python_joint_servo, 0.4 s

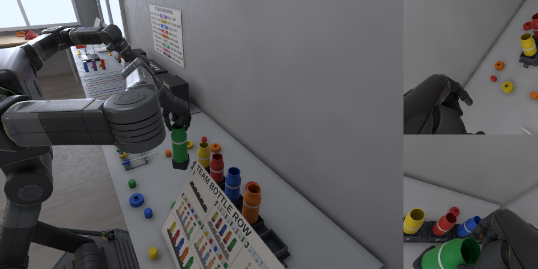R joints 97 41 -95 119 -121 98 -75, 452 -168 313, 0 0 -100, 87 -49 0, 24, tips 15 20 124, 15 71 125, 7 45 63, -10 43 56, -22 42 51. L joints 101 66 -93 117 80 -62 30, 452 237 352, 0 0 -100, -91 42 0, 29, tips 15 -16 125, 15 -77 125, 7 -44 74, -10 -40 66, -21 -39 60. Torso joints 391. Base. Camera 203 -801 732, 39 73 -56, 88 -48 -1
right.servo_j([1.692, 0.711, -1.653, 2.078, -2.112, 1.712, -1.305])
right.gripper.move(0.024)
right.move_thumb(0.015, 0.020, 0.124)
right.move_index(0.015, 0.071, 0.125)
right.move_middle(0.007, 0.045, 0.063)
right.move_ring(-0.010, 0.043, 0.056)
right.move_little(-0.022, 0.042, 0.051)
left.servo_j([1.766, 1.160, -1.617, 2.045, 1.398, -1.074, 0.517])
left.gripper.move(0.029)
left.move_thumb(0.015, -0.016, 0.125)
left.move_index(0.015, -0.077, 0.125)
left.move_middle(0.007, -0.044, 0.074)
left.move_ring(-0.010, -0.040, 0.066)
left.move_little(-0.021, -0.039, 0.060)
torso.move(0.391)
base.move(0.000, 0.000, 0.000)

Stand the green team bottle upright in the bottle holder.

right.servo_j([1.763, 0.759, -1.621, 1.802, -2.058, 1.755, -1.402])
right.gripper.move(0.009)
right.move_thumb(0.017, 0.044, 0.119)
right.move_index(0.018, 0.049, 0.119)
right.move_ring(-0.011, 0.042, 0.057)
left.servo_j([1.767, 1.161, -1.617, 2.047, 1.397, -1.075, 0.518])
